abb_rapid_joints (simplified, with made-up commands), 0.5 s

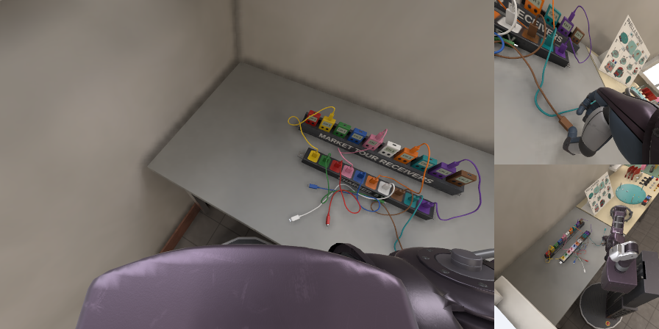R joints 33 98 -126 123 157 64 -12, 95 -468 824, 2 -2 -100, 42 -91 2, 13, tips 14 21 90, 15 58 92, 5 36 62, -8 34 55, -18 33 50. Torso joints 729. Base. Head 0 63. Camera 112 -3 1430, 46 0 -89, 0 -100 0
MoveAbsJ [33.3,97.8,-126.2,123.0,157.4,63.5,-11.7], v10, fine, tool0;
g_MoveTo 13.4;
Set_thumb [14.5,21.0,90.4];
Set_index [14.6,57.6,91.5];
Set_middle [5.5,36.4,61.9];
Set_ring [-8.2,33.9,55.2];
Set_little [-18.2,32.9,50.1];
Set_torso [728.5];
Set_base [0.0,0.0,0.0];
Set_head [0.0,63.0];

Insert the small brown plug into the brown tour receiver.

MoveAbsJ [32.8,92.0,-126.8,119.0,159.3,65.3,-8.6], v50, fine, tool0;
g_MoveTo 13.1;
Set_thumb [14.5,20.7,89.8];
Set_middle [5.5,36.4,62.0];
Set_little [-18.1,32.9,50.2];
Set_head [0.1,62.9];
